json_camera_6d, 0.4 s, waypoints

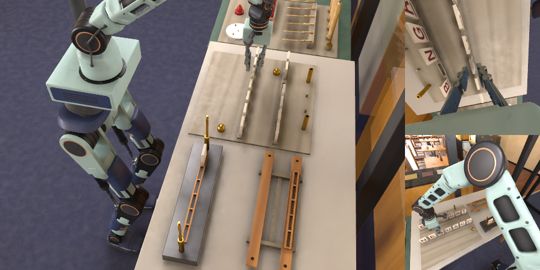R 187 -254 1555, 0 63 78, -98 -17 14, 26. Base. Camera 1145, 0 -63 -77
{"arm": {"position": [0.187, -0.254, 1.555], "rotation": [-0.216, 0.758, -0.615, -0.976, -0.165, 0.138], "gripper": 0.026}, "base": [0.000, 0.000, 0.000]}

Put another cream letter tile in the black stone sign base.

{"arm": {"position": [0.188, -0.234, 1.580], "rotation": [-0.215, 0.758, -0.616, -0.977, -0.165, 0.138], "gripper": 0.026}, "base": [0.000, 0.000, 0.000]}
